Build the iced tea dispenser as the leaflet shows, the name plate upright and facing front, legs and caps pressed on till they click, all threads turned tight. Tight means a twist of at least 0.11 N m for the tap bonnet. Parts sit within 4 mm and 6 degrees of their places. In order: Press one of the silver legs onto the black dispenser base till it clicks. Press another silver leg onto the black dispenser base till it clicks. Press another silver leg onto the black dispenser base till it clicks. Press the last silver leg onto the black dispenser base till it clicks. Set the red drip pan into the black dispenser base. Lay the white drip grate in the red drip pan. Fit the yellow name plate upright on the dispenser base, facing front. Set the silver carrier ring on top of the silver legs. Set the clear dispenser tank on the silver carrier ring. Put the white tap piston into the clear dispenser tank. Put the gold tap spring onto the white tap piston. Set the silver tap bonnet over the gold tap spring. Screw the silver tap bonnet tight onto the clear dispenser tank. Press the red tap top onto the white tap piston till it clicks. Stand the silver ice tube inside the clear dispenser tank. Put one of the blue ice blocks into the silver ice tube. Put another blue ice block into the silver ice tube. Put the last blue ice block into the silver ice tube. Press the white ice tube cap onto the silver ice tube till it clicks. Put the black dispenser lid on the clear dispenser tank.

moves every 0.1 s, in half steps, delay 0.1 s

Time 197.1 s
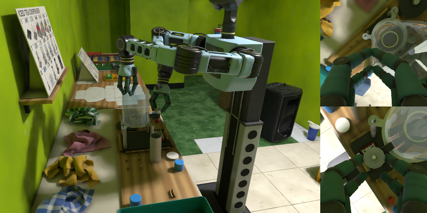C524 R502630537487593464406500534031t518477632i519525632m481520631r481480631e502549626 L466597512500600499548501588000t519503631i519491632m481494631r481505631e527549466

R518500484500610500500t500513495i500477491m500482492r500518492e477518425
R519498478500630500500i500480492e477528396
R515498474500644502500t500516495i500477492m500491497r500510497e481538377
R512498471500654502500r500506498e488544370
R506498468500656502500e500544371
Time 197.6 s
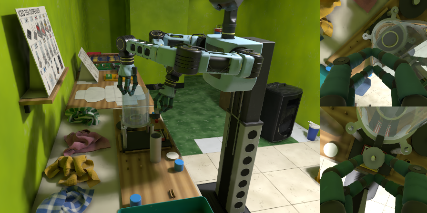C524 R505630534468593483454500589029t518478630i519523630m481506625r481494625e498553611 L466597512500600499548501588000t519503631i519491632m481494631r481505631e527549466

R502498470500650502500
R499498474500640502500
R495498477500624502500
R494498483500604502500
R497498490500572502500 Lt500497498i500509496m500505498r500495498
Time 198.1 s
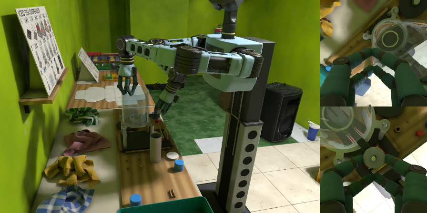C524 R504630529468593519550499587029t518478630i519523631m481506626r481494626e498561589 L466597511500600500548500588000t519503631i519491632m481494630r481504631e527549466

hold
Li500510496r500494497
Lt500495497i500512495m500507496r500493496
Lt500493498i500511496m500507497
Lt500495498
